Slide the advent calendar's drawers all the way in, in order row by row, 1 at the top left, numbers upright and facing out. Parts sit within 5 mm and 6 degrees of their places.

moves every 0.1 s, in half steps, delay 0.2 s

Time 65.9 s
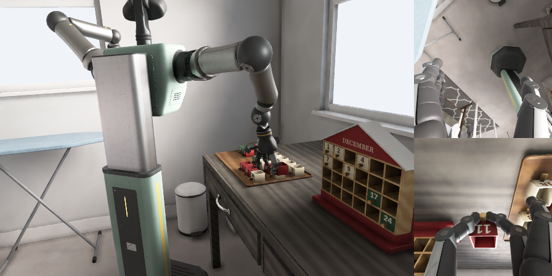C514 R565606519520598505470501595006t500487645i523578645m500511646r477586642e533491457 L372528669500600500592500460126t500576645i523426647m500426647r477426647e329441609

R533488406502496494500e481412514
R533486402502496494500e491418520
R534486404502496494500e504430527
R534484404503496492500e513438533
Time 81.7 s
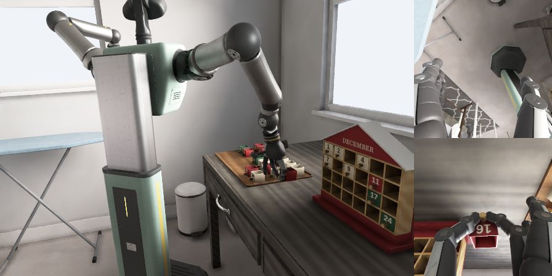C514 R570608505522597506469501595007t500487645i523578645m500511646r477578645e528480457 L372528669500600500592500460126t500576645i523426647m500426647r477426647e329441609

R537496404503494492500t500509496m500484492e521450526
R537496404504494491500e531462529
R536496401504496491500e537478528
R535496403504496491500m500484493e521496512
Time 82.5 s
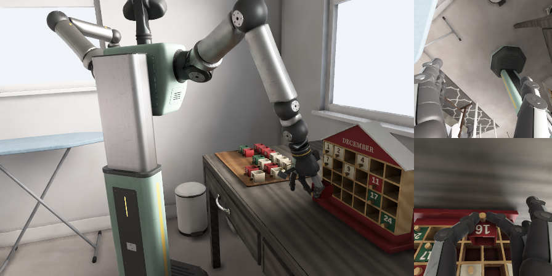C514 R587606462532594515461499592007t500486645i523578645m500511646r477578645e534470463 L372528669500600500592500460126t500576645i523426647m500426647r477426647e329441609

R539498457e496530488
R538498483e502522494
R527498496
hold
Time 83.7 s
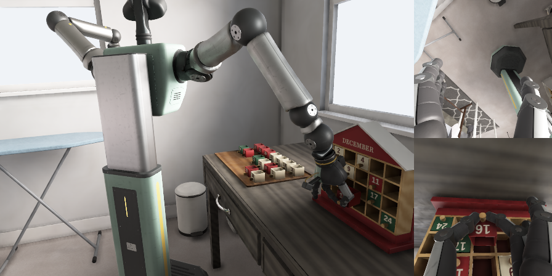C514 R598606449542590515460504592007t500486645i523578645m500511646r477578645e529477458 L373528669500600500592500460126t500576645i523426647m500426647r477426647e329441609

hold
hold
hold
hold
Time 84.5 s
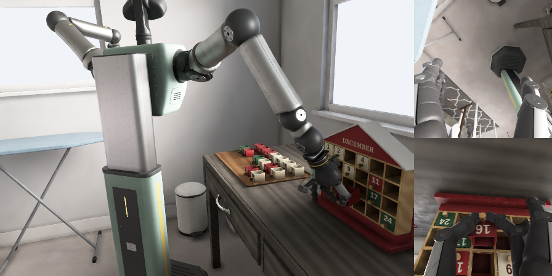C514 R598606449545589512461508592007t500486645i523578645m500511646r477578645e531476459 L372528669500600500592500460126t500576645i523426647m500426647r477426647e329441609

hold
hold
R500492500505498493500
R504486501509496487500
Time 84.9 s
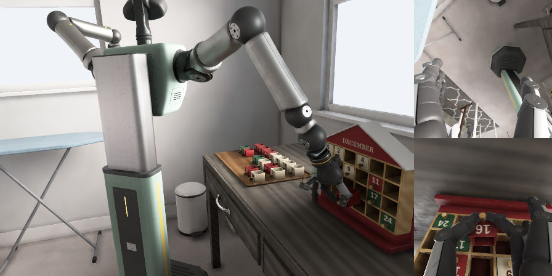C514 R598606449542590510461508592007t500486645i523578645m500511646r477578645e532475460 L372528669500600500592500460126t500576645i523426647m500426647r477426647e329441609

R511490502507496490500
R515496503
R518498505
R517500504
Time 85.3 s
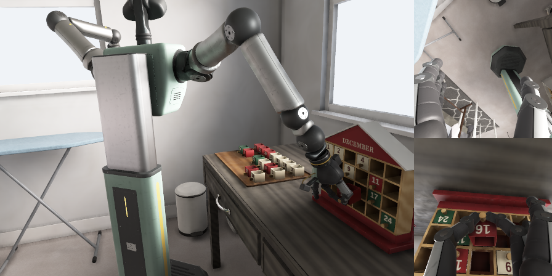C514 R600605450547587514459507591007t500486645i523578645m500511646r477578645e530477458 L372528669500600500592500460126t500576645i523426647m500426647r477426647e329441609

R511504498
R507508493
R505504493
R506498502498504503500
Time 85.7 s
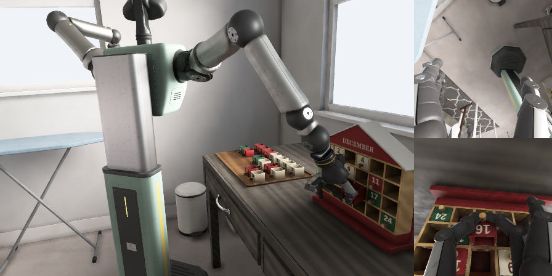C514 R603605450547587514459507591007t500486645i523578645m500511646r477578645e531478459 L372528669500600500592500460126t500576645i523426647m500426647r477426647e329441609

R510492510496510509500
R512488518494516513500
R513486521494518515500
R513486516494516515500
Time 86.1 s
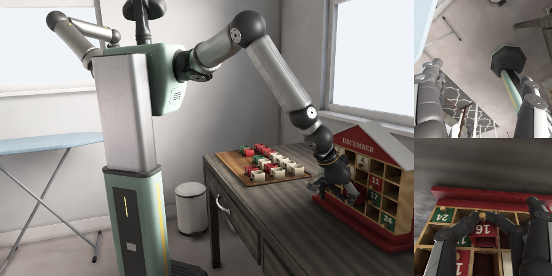C514 R605605451543589511463507593007t500486645i523578645m500511646r477578645e535476461 L372528669500600500592500460126t500576645i523426647m500426647r477426647e329441609

R507492507496510509500
hold
R498498499
hold
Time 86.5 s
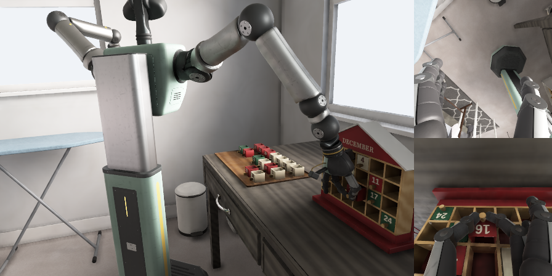C514 R607603453536593503472507596007t500486645i523578645m500511646r477578645e539473465 L372528669500600500592500460126t500576645i523426647m500426647r477426647e329441609

hold
hold
R499498502
R501496503
R500496500
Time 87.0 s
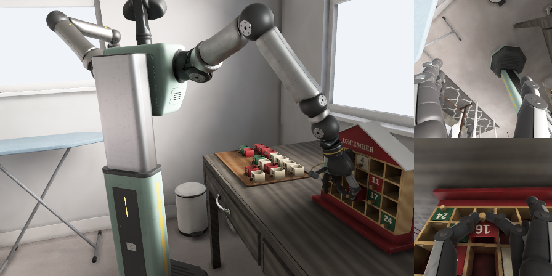C514 R607603453536593503472507596007t500486645i523578645m500511646r477578645e539473465 L372528669500600500592500460126t500576645i523426647m500426647r477426647e329441609

hold
hold
hold
R503500502505494493500t500505498m500492497
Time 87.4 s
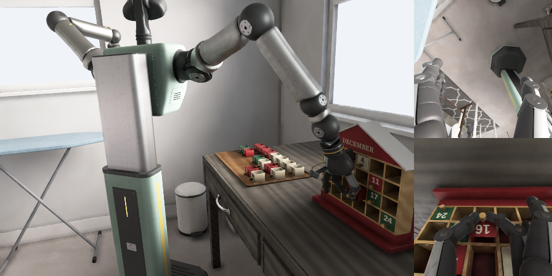C514 R607603453536593503472507596007t500486645i523578645m500511646r477578645e539473465 L372528669500600500592500460126t500576645i523426647m500426647r477426647e329441609

R509500504509490487500t500499500m500499500
R511500502511488483500m500501500
R514500505512486482500t500499500
R515500503512484482500m500501500
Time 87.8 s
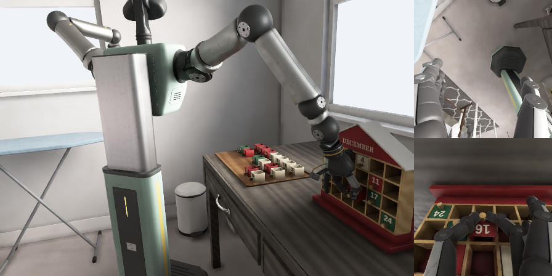C514 R609603454542590509468505595009t500485645i523578645m500512647r477578645e536476462 L372528669500600500592500460126t500576645i523426647m500426647r477426647e329441609

R512500503512484482500t500499500
R511500502512486482500t500496500m500504500
R508500503511488483500t500495499m500504499
R502498501507492490500
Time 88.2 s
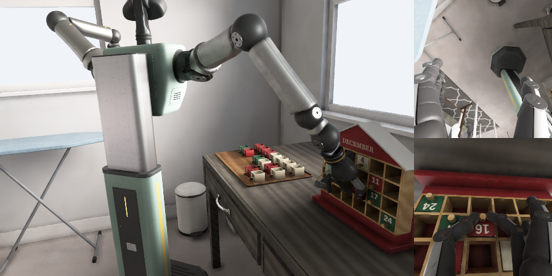C514 R612603455551583523458501591011t500484645i523578645m500513647r477578645e531483457 L372528669500600500592500460126t500576645i523426647m500426647r477426647e329441609

Rt500498500i500503499m500502500r500503499
R500498500i500507496r500507496
Ri500513493r500514492
Rt500501500i500512493r500513492 B499501500
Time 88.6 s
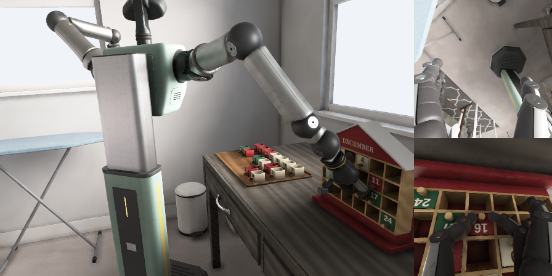C514 R613603455555578529453500588019t500480644i523580645m500517646r477579645e530486456 L372528669500600500592500460126t500576645i523426647m500426647r477426647e329441609

Ri500510493r500511493 B494507500
Ri500506496r500506496 B487516500
Ri500507494r500507495 B483522500
Ri500508494m500501500r500507495 B485518501
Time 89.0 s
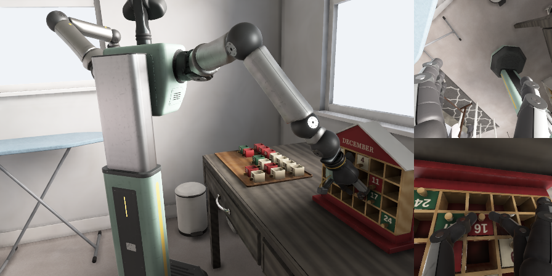C514 R611604455555579529453500589019t500481645i523592638m500517646r477593637e526486455 L371528669500600500592500460126t500576645i523426647m500426647r477426647e325441608

Rr500507495
hold
Ri500504496r500502498
Rr500502498
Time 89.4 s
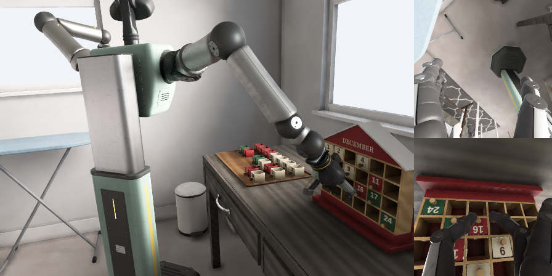C514 R601602452556578529453500589019t500481645i523598633m500518646r477600631e519486453 L359528665501600501592499460126t500576645i523426647m500426647r477426647e319441606

hold
Rr500503497
Ri500502498
hold
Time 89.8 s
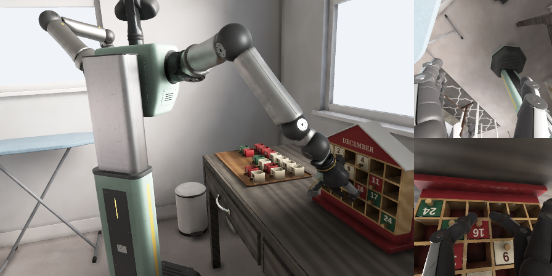C514 R604604453555579529453500588019t500481645i523599633m500518646r477600631e520486454 L364528666500600500592500460126t500576645i523426647m500426647r477426647e320441606

hold
Ri500502498
R495500507t500497500m500503500r500504497
R479498524t500495500m500504500
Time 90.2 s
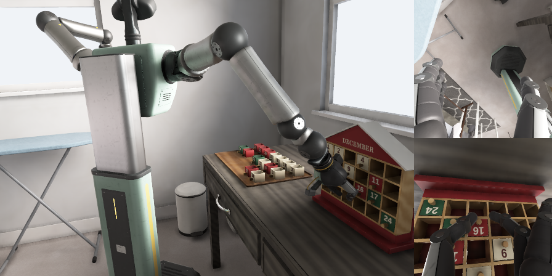C514 R603603453555578529453500588019t500481645i523597634m500518646r477600631e520486454 L362528666500600500592500460126t500576645i523426647m500426647r477426647e319441606

R461498546499502502500m500504500r500502498
R453498569495504507500
R452500588494506513500
R453502597494506513500
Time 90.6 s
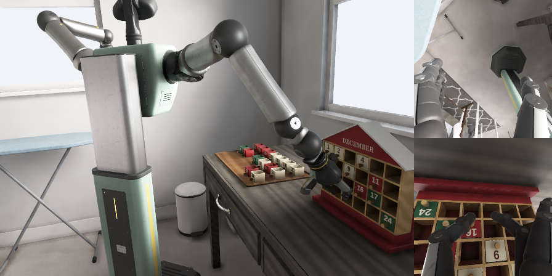C514 R598603460554579528455500589027t500477645i523596635m500522646r477603629e519480454 L362528666500600500592500460126t500576645i523426647m500426647r477426647e320441606

R452502598495504511500e528458526
R451500597496504509500e539462532
R450502594496506509500
R451502597496506509500
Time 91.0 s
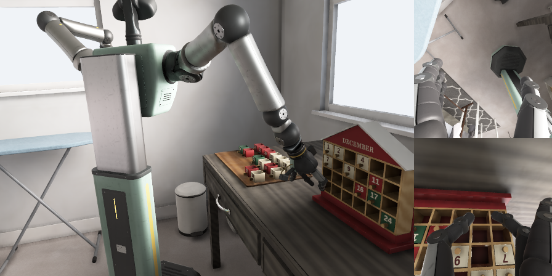C514 R587604480548585521458501591029t500476645i523596635m500522646r477603629e525471460 L362528666500600500592500460126t500576645i523426647m500426647r477426647e320441606

R451500597496504509500
R452500595496504509500
R451500597495506511500
R451500597497506512500
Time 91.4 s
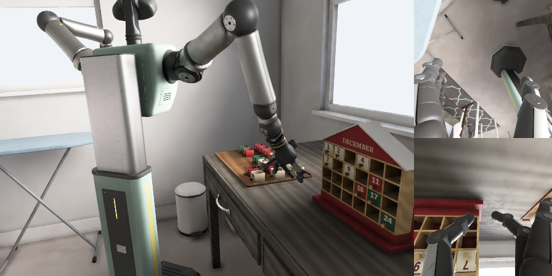C514 R576604502543589517462501592029t500476645i523596635m500522646r477603629e531469464 L362528666500600500592500460126t500576645i523426647m500426647r477426647e319441606

R452502595498506511500e548526526
R452502595496506509500e556536531
R451500597496504509500
R452500595497504512500
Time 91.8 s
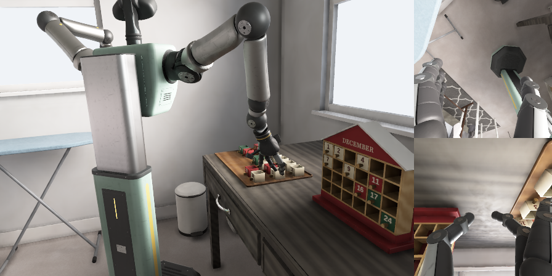C514 R565604523536592512466501594029t500476645i523596635m500522646r477603629e542475471 L362528666500600500592500460126t500576645i523426647m500426647r477426647e320441606

R451502597497506512500
R452502595495508511500
R452502595496506509500
R453500594496506509500
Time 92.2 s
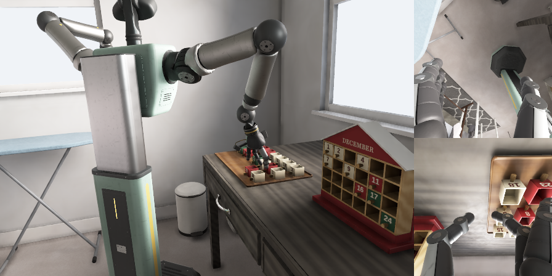C514 R556604541530595509468501595029t500476645i523596635m500522646r477603629e555484481 L362528666500600500592500460126t500576645i523426647m500426647r477426647e320441606

R455506588495508511500
R461526571497506508500
R471544550497504505500e519558586
R484550523
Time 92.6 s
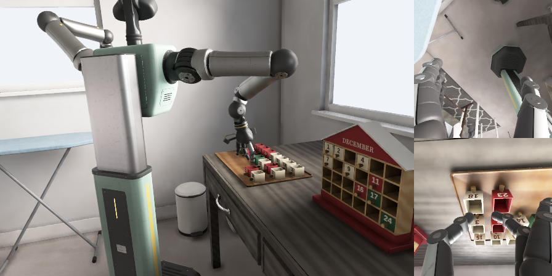C514 R544606564522597505473501596029t500476645i523596635m500522646r477603629e570509510 L363528667500600500592500460126t500576645i523426647m500426647r477426647e319441606

R495542507
R499522494
hold
hold
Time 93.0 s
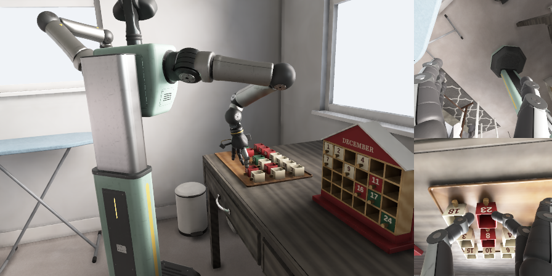C514 R541615569521598503474503597029t500476645i523596635m500522646r477603629e571514517 L362528667500600500592500460126t500576645i523426647m500426647r477426647e319441606

hold
R500500500
Ri500507494
R498518503t500503500m500496500
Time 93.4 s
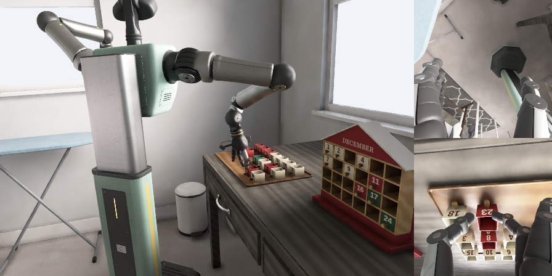C514 R541616569520598503474502597029t500476645i523596635m500522646r477603629e571514517 L362528666500600500592500460126t500576645i523426647m500426647r477426647e319441606

R498544511503500499500t500504500m500495500
R500552510t500504500
R502542504t500504500m500495500
R501524498t500504500m500495500
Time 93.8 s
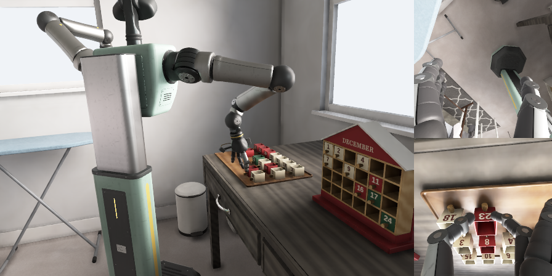C514 R541622571521598504474502597023t500478645i523601631m500519646r477603629e570518519 L362528666500600500592500460126t500576645i523426647m500426647r477426647e319441606

Rt500504500m500495500
Rt500504500m500496500
Rt500504500m500496500
Rt500504500m500496500
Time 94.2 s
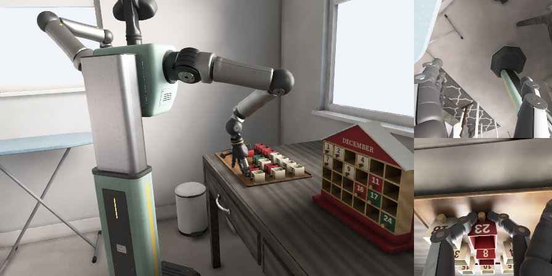C514 R542626571521598504474501597014t500482645i523601630m500514646r477603629e570519519 L362528666500600500592500460126t500576645i523426647m500426647r477426647e319441606

Rt500504500m500496500
Rt500501500m500499500
Rt500509496i500499500m500486493r500497503
R501494498t500517492i500496503m500474486r500494505
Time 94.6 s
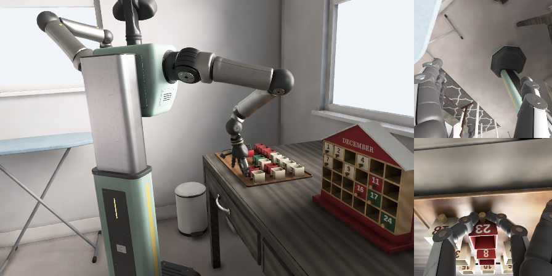C514 R542626571521598504474501597010t500485645i523601630m500512647r477603629e570519519 L362528666500600500592500460126t500576645i523426647m500426647r477426647e319441606

R500486500t500522489i500494505m500468481
R498484499t500517492i500494505m500475486r500494505
Rt500512495i500495504m500483492r500494505
Rt500509497i500496503m500487495r500493505
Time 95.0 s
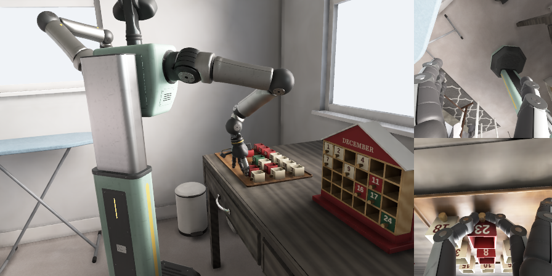C514 R542625571521598504474501597006t500486644i523595636m500509645r477598633e570518519 L363528666500600500592500460126t500576645i523426647m500426647r477426647e319441606

R501498498r500493505
hold
R500484500i500499501m500486494r500495503
R498464499
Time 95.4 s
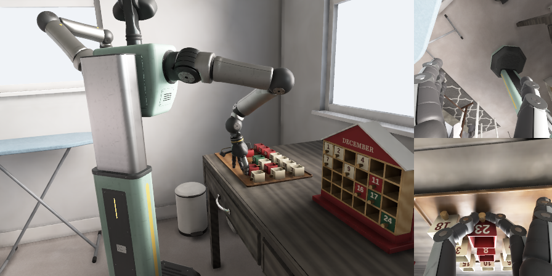C514 R542624571521598504474501597007t500486645i523590639m500510646r477590639e570518519 L362528666500600500592500460126t500576645i523426647m500426647r477426647e319441606

R502444489
R510434475t500509496r500497502
R519444450t500510496r500497502
R529468423499498497500t500509496
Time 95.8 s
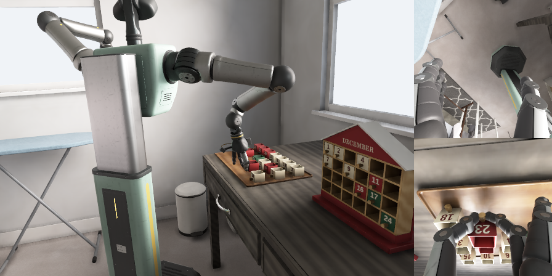C514 R542615570521598504474501597007t500486645i523589640m500510646r477586641e571512514 L362528667500600500592500460126t500576645i523426647m500426647r477426647e319441606

R536488406499496494500t500510496m500485493r500499500
R536500401501496496500t500509496m500486494
R535506403501496496500
R536506406t500511495m500484492r500498501e447428425
